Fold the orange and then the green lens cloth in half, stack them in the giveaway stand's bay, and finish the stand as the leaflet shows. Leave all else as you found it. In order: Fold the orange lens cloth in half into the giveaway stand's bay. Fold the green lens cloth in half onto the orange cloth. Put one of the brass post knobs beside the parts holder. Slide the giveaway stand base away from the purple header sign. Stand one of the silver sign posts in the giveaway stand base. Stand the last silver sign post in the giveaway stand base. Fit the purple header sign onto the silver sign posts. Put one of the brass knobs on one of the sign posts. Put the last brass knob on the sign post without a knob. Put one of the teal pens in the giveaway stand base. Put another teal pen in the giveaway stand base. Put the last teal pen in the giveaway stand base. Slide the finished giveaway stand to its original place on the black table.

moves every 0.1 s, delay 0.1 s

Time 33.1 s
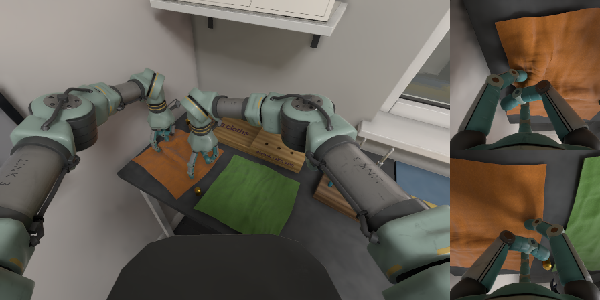C548 R485638358501600502545501411058t500529602i506504646m435537647e542562319 L447637383500600500600500495039t500472602i504498644m457476650e429560317 E499547

Lm518510499
Lm517509498
Ri497498498m511494501 Lm517509498
Rm521488504 Lm517509498
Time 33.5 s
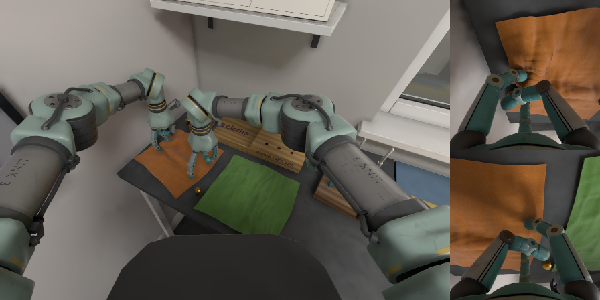C548 R485638358501600502545501411058t500529602i506504646m435537647e542562319 L447637383500600500600500495035t500472602i504498644m462479651e429560317 E499547

Rm521488503 Lm516509498
Rm519489502 Lm516509497
Rm519489501 Lm516509497
Rm518490501 Lm516509496
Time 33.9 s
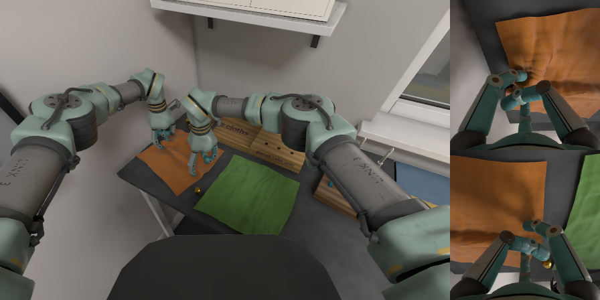C547 R485637358500600501545501411046t500529602i504502644m448530649e542562319 L447637383500600500600500495027t500472602i504498644m473484650e429560317 E499547

Rm517490501 Lm515509496
Rm517490501 Lm515508495
Rm517490500 Lm512507496
Rm518490500
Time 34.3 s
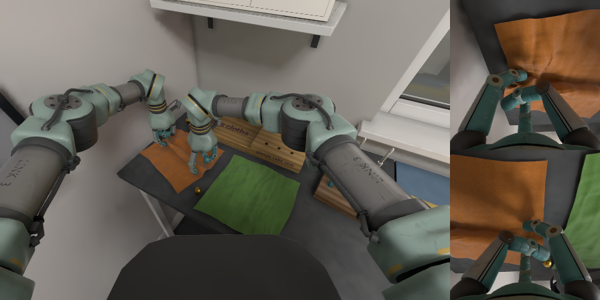C548 R484637358500600500545500411040t500529602i504502644m455526650e542562319 L447638383500600501600500495015t500472602i504498644m487493647e428561317 E499547

Rm518490499
Rm518490499 Lt500500499i498499500
Rm518490498
Rm518490498 Lt500500499
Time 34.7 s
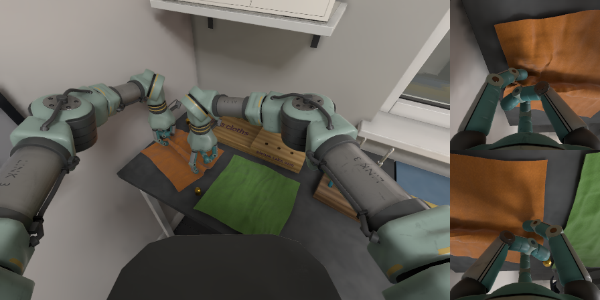C548 R484637357499600500545500411036t500529602i504502644m460523651e542562319 L447638383500600501600500495014t500472602i506499644m490495647e428561317 E499547

Rm518490498
R504502502m518490498
R504501502m518490497 Lt500500501
Rm518490497 Lt500500502
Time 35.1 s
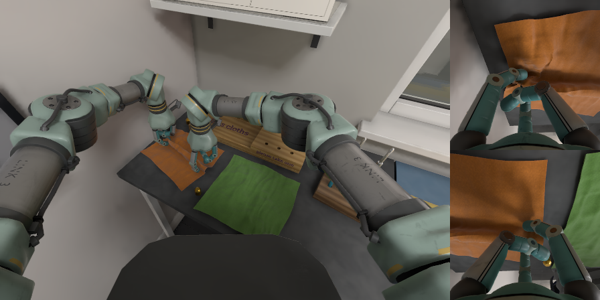C548 R484637357499600500545500411031t500529602i504502644m467519651e542562319 L447638384500600501600500495014t500472601i506499644m490495647e428561317 E499547

R503500501m518490496
R502499500m516491496
R502499500501500499500m516491495
R501498499m511494496 Lt500500498
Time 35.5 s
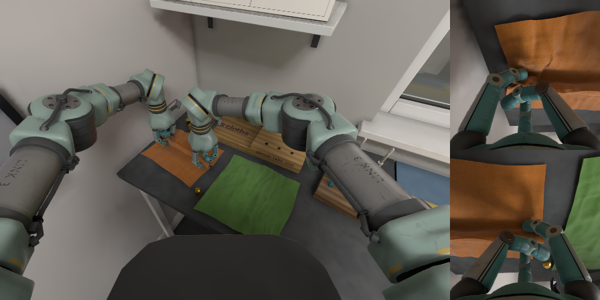C548 R485637358500600501545501411017t500529602i504502644m485508648e542562319 L447638383500600501600500495014t500472603i506499644m490495647e428561316 E499547

hold
hold
hold
R501496498 L501495498
R501492498 L501491497t500500501
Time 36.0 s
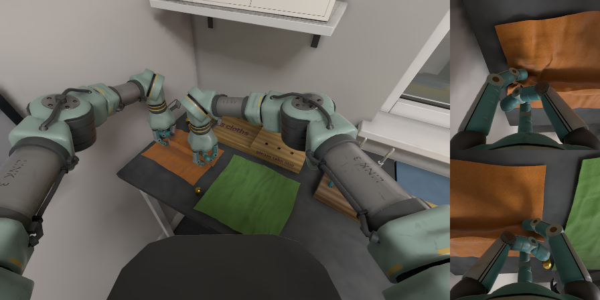C548 R485637358501600501545501411014t500529602i505500644m490505647e542562319 L447637383500600501600500495014t500472601i506499644m490495647e428560316 E499547

R500484497 L500483496t500500502
R500477497 L499476495
R498469495 L498467494
R498465493 L498463493
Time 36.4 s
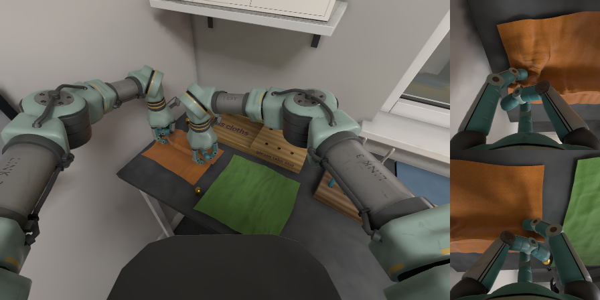C548 R485633357501600502545501411014t500529602i505500644m490505647e542559319 L447634383500600501600500495014t500472602i506499644m490495647e426558316 E499547

R498467493 L498466493t500500498
R499474494t500500499 L498473493
R500484496 L500483495
hold
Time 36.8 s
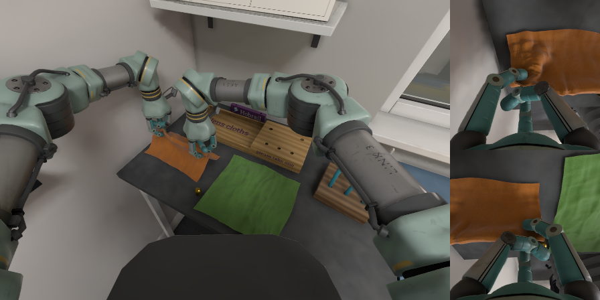C548 R484623356501600502545501411014t500529602i505500644m490505647e543552319 L446623381500600502600500495014t500472601i506499644m490495647e422550315 E499547

hold
R501498499 Lt500500501
Rt500500501 Lt500500502
hold
R501497498500499500500 L500497498500501500500
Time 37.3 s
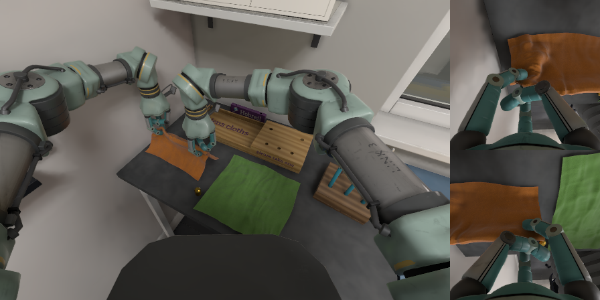C548 R484621356501600501545501411014t500529602i505500644m490505647e543551319 L446621381500600501600500495014t500472602i506499644m490495647e421549314 E499547

R501493498500496500500 L500492498500505500500
R500485497500490500500 L499485497500510500500t500500498
R500474496499482500500t500500499 L499473496500519501500
R500463494499475500500t500499499 L498463495500526501500
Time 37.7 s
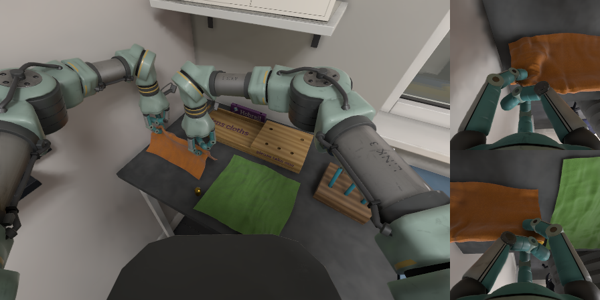C548 R483619355501600501550501414014t500529602i505500644m490505647e543550319 L446619381501600501599499488014t500472602i506499644m490495647e421548314 E499547

R500457494499470501500 L497456495499531501500
R500456493499469501500 L497457494499532501500t500500501
R500464494499474500500 L498464495499527501500
R500473495500481500500t500501501 L499473496499520500500
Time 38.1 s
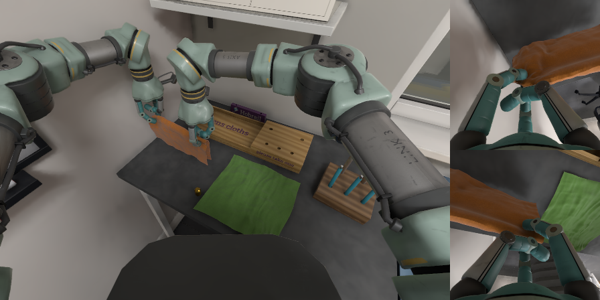C548 R483606354500600500575500434013t500528601i505500644m490505647e544541319 L444606380500600500590500456014t500472601i506499644m490496647e420540313 E499547

R500485497 L499484497t500500501
R500492498500495500500 L500492498500505500500
hold
Lt500500499
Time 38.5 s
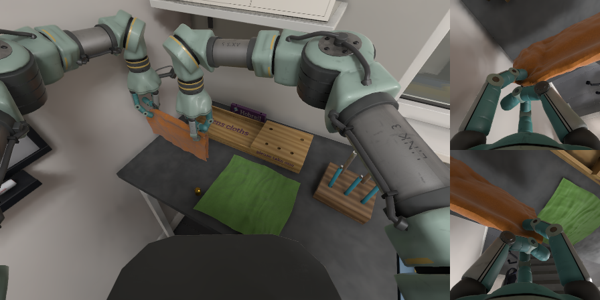C548 R483601353500600500583500444014t500529602i506500644m490505647e544536318 L444601379500600500583500444014t500472602i506499644m490496647e420536313 E499547

Rt500500499 L501498498t500500498
Rt500499499
B500501499
Lt500500501 B502505489
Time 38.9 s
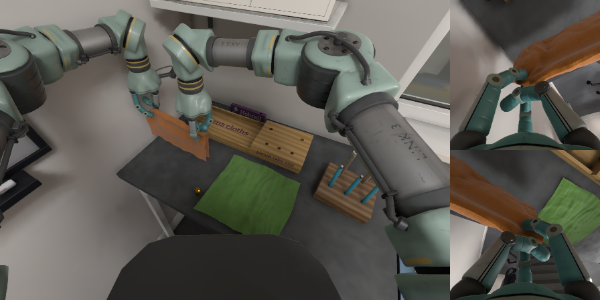C548 R483601353500600500583500445014t500528601i506500644m490505647e544536318 L444601379500600500583500444014t500472601i506499644m490496647e420536313 E499547

B505513472
R501499500t500500501 Lt500500502 B507519458
B507520455
Rt500501501 B506516465
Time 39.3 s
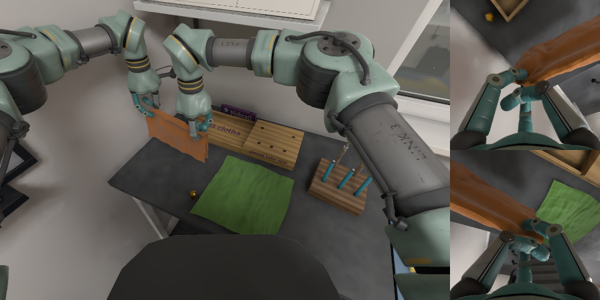C547 R480599358500600500583500444013t500528601i506500644m490505647e541534323 L442598384500600500583500444014t500472602i506499645m490496647e417534318 E499547

B503508483
Lt500500498
Rt500500499
hold
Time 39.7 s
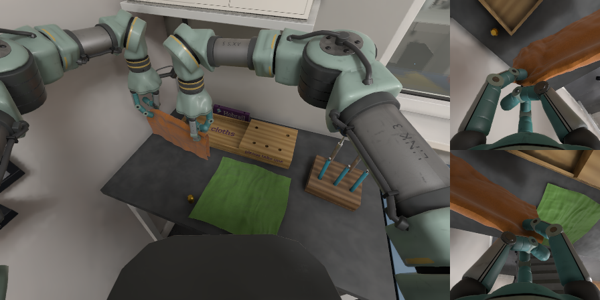C549 R484604355500600500584500446014t500529602i506500644m490505647e546539321 L445604381500600500584500446014t500472602i506499645m490496647e422539314 E499547

hold
hold
Lt500500501
Rt500500501 Lt500500502
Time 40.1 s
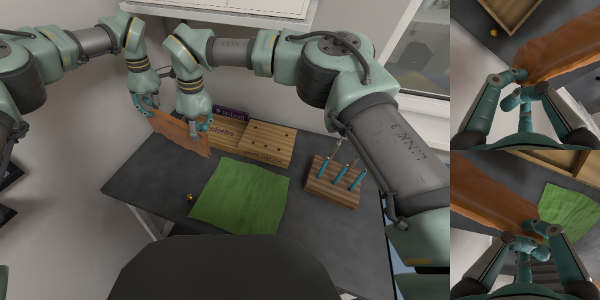C548 R479603355501600500584500446014t500528601i506500644m490505647e541538321 L439603380500600500584500446014t500472601i506499645m490496647e417537313 E499547

hold
hold
hold
Lt500500498
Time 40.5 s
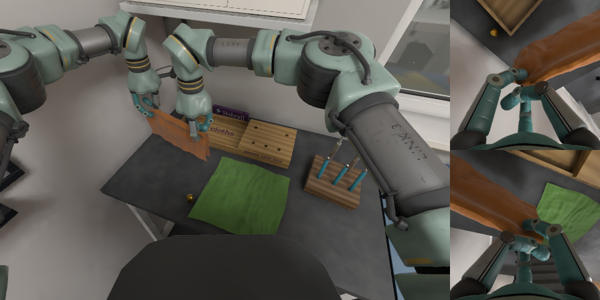C548 R479603355500600500584500446014t500528602i506500644m490505647e541537321 L440603380500600500584500446014t500472603i506499645m490496647e417537313 E499547

Rt500500499
hold
hold
hold
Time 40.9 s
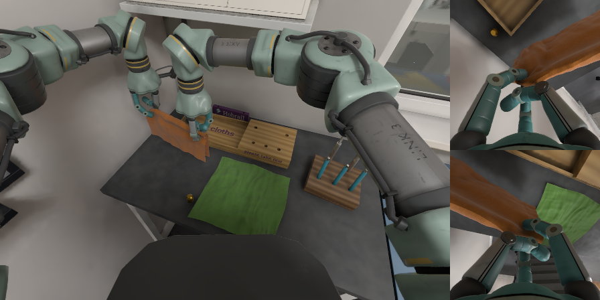C549 R479603355501600500584500446014t500529601i506500644m490505647e541537320 L440603380500600500584500446014t500472601i506499645m490496647e417537313 E499547

Lt500500501
R506498499500498500500t500500501 L504498496500498500500t500500502
R513498501500495500500 L509498493500495500500
R526498505501491500500 L518497491501491500500
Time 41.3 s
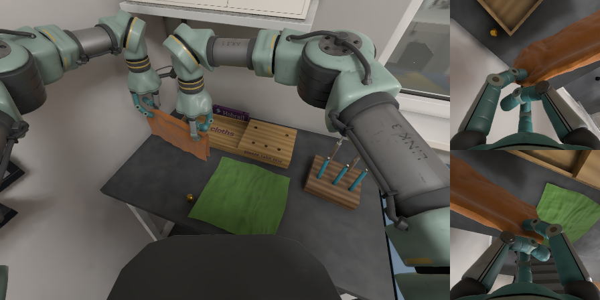C548 R480603355501600500585500447014t500529602i506500644m490505647e541537321 L440603380500600500585500447014t500472602i506499645m490496647e417537313 E499547

R540497510503487499500 L528497490503486499500
R547497519507485497500 L534497498508485496500t500500498
R545497530514487494500t500500499 L535497512514487493500
R538498541520492491500 L532498529521492490500
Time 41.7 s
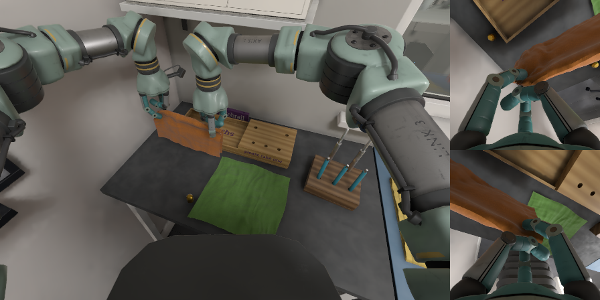C548 R492602360502600505591500459014t500528602i506500644m490505647e550536321 L449602379502600505591501459014t500472602i506499645m490496647e416536312 E499547

R531499549526496489500 L528499543526496488500
R527500554529498488500 L525500551529498487500
R525502556530499488500 L524502555530499488500t500500501
R524503556529500488500t500500501 L524503555529500488500t500500502
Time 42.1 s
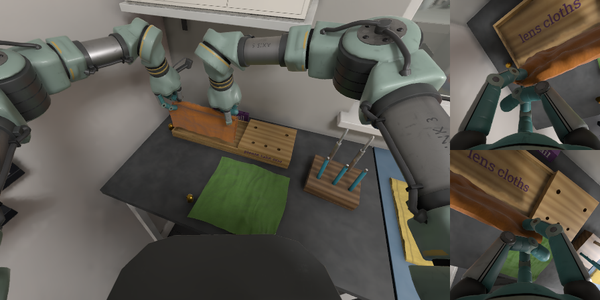C548 R502602377512594533593500464014t500529601i506500644m490505647e554533321 L458602394513594533593500465014t500472601i506499645m490496647e415541313 E499547

R523505555528500489500 L524504555528500489500
R522507552526500490500 L522506552526500490500
R520509548523500491500 L520509548524500491500
R517513539519500492500 L517513539520500493500t500500498
